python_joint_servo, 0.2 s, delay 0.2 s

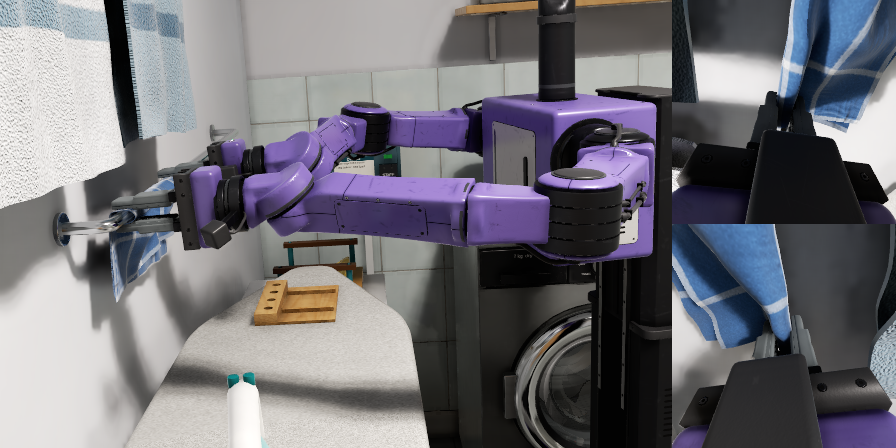R joints 98 -6 84 63 -136 -96 31, 707 69 417, 97 -21 -9, 9 -1 100, 18. L joints 89 60 94 91 -160 -23 -9, 747 290 417, 98 -21 -4, -4 1 -100, 18. Torso joints 734. Base. Camera 614 1266 612, -13 -96 -23, -99 15 -7
right.servo_j([1.706, -0.100, 1.470, 1.106, -2.381, -1.682, 0.534])
right.gripper.move(0.018)
left.servo_j([1.559, 1.043, 1.633, 1.591, -2.791, -0.403, -0.152])
left.gripper.move(0.018)
torso.move(0.734)
base.move(0.000, 0.000, 0.000)

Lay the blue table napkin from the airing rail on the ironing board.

right.servo_j([1.706, -0.095, 1.478, 1.141, -2.365, -1.722, 0.551])
right.gripper.move(0.014)
left.servo_j([1.557, 1.071, 1.639, 1.629, -2.792, -0.415, -0.143])
left.gripper.move(0.013)
